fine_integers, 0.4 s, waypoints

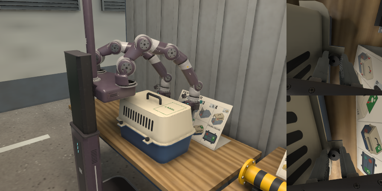R 393 -399 169, -20 0 -98, 98 5 -20, 25. L 387 -138 166, -22 1 -98, 97 -11 -21, 26. Base. Camera -601 -1227 780, 57 75 -33, 80 -61 0
39336,-39888,16914,-20597,-21660,2146,2516,38664,-13834,16636,-22256,-19875,2371,2553,0,0,0

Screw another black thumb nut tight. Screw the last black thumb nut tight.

39352,-39909,16792,-28224,-11812,3026,1517,38615,-13840,16629,-29071,-9453,3090,1553,3,-4,-2
